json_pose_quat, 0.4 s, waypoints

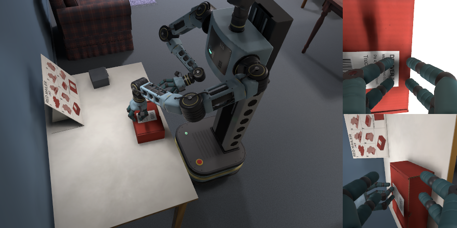R 334 -113 755, 91 -6 -41, -40 3 -91, 59, tips 19 -38 131, 19 37 131, -19 38 131, -19 -38 131. L 506 -8 730, 12 0 -99, 99 -6 12, 18, tips 19 17 131, 19 -17 131, -19 -17 131, -19 16 131. Base. Camera 675 833 1839, -24 -57 -79, -94 33 5
{"right": {"position": [0.334, -0.113, 0.755], "rotation": [0.373, -0.570, 0.614, -0.398], "gripper": 0.059, "thumb": [0.019, -0.038, 0.131], "index": [0.019, 0.037, 0.131], "middle": [-0.019, 0.038, 0.131], "ring": [-0.019, -0.038, 0.131]}, "left": {"position": [0.506, -0.008, 0.730], "rotation": [0.043, 0.728, 0.683, 0.042], "gripper": 0.018, "thumb": [0.019, 0.017, 0.131], "index": [0.019, -0.017, 0.131], "middle": [-0.019, -0.017, 0.131], "ring": [-0.019, 0.016, 0.131]}, "base": [0.000, 0.000, 0.000]}

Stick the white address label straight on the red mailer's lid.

{"right": {"position": [0.335, -0.113, 0.754], "rotation": [0.372, -0.571, 0.614, -0.398], "index": [0.019, 0.038, 0.131]}, "left": {"position": [0.496, -0.007, 0.743], "rotation": [0.039, 0.728, 0.683, 0.039], "gripper": 0.027, "index": [0.019, -0.026, 0.134], "middle": [-0.019, -0.027, 0.133], "ring": [-0.019, 0.017, 0.131]}}
